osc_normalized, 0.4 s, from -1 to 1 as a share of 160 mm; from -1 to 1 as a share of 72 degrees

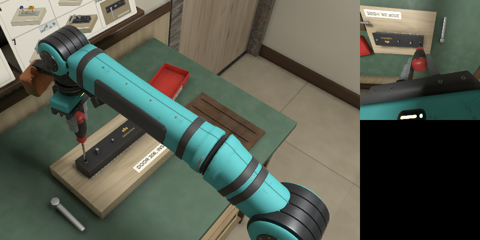R 815 117 263, 0 0 -100, -36 93 0, 31. Base. Camera 250 427 992, 41 -52 -75, -72 -69 8

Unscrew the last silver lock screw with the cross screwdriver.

[0.011, 0.005, 0.002, 0.000, 0.003, 0.665, 0.61, 0.000, 0.000, 0.000]
